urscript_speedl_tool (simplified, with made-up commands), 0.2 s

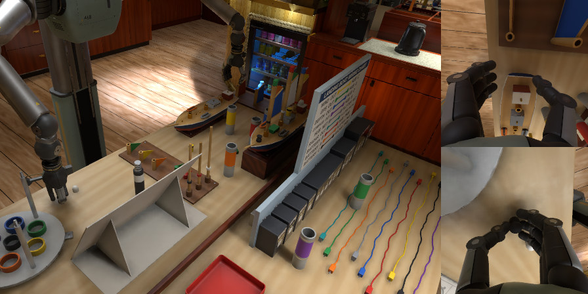R -511 882 884, -5 100 7, -59 -8 80, 13, tips 0 -15 144, 23 12 146, 0 16 147, -23 13 146. L 132 752 1734, 2 100 5, 79 1 -62, 63, tips 0 41 145, 23 -40 146, 0 -40 147, -23 -39 146. Base. Camera 1726, 4 57 82, 100 -7 0

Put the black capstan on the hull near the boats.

right: speedl(in_tool([0.000, 0.000, 0.000, 0.00, 0.00, 0.00]), a=5)
right: rq_move(255)
right: set_thumb([0.000, 0.000, 0.000])
right: set_index([0.000, -0.006, -0.005])
right: set_middle([0.000, -0.012, -0.009])
right: set_ring([0.000, -0.005, -0.005])
left: speedl(in_tool([0.000, 0.000, 0.000, 0.00, 0.00, 0.00]), a=5)
left: rq_move(127)
left: set_thumb([0.000, 0.000, 0.000])
left: set_index([0.000, 0.000, 0.000])
left: set_middle([0.000, 0.000, 0.000])
left: set_ring([0.000, 0.000, 0.000])
set_base([0.000, 0.000, 0.00])
